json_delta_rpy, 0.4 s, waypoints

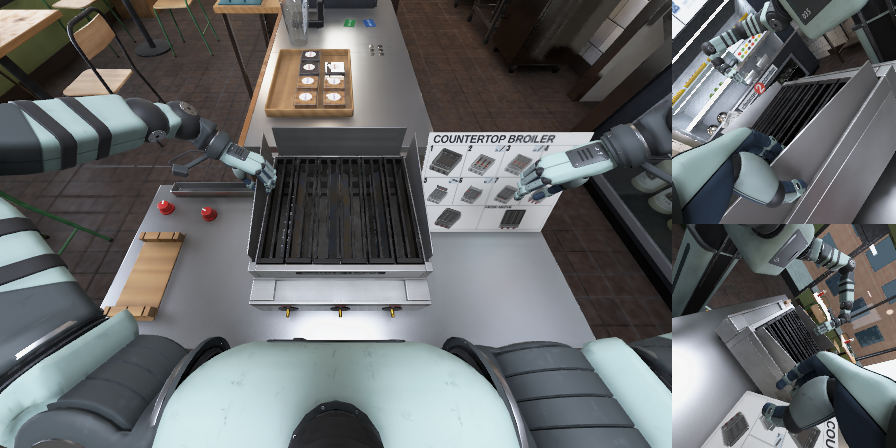R 383 -374 1037, 10 0 -100, -1 100 0, 13, tips 13 22 104, 13 57 106, 5 37 63, -8 34 55. L 474 186 946, -6 -14 -99, 17 97 -15, 23, tips 13 -21 105, 18 -58 105, 3 -57 105, -10 -56 102. Base. Head 0 60. Camera 120 -1 1388, 49 0 -87, 0 -100 0

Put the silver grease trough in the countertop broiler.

{"right": {"position": {"x": 36.4, "y": 80.1, "z": 1.4}, "rotation": {"roll": 2.3, "pitch": 0.2, "yaw": -16.8}, "thumb": {"thumb_x": 0.0, "thumb_y": 0.1, "thumb_z": 0.0}, "index": {"index_x": -0.1, "index_y": 0.1, "index_z": 0.0}, "middle": {"middle_x": 0.0, "middle_y": -0.1, "middle_z": -0.2}, "ring": {"ring_x": 0.0, "ring_y": 0.0, "ring_z": 0.1}}, "left": {"position": {"x": 6.1, "y": 5.6, "z": 69.0}, "rotation": {"roll": 0.1, "pitch": 0.0, "yaw": 6.1}, "thumb": {"thumb_x": -0.2, "thumb_y": -0.4, "thumb_z": 0.1}, "index": {"index_x": 0.0, "index_y": 0.2, "index_z": 0.0}, "middle": {"middle_x": 0.0, "middle_y": 0.6, "middle_z": -0.2}, "ring": {"ring_x": 0.0, "ring_y": -0.3, "ring_z": 0.1}}, "base": {"forward": 0.0, "left": 0.1, "turn_left": 0.0}}
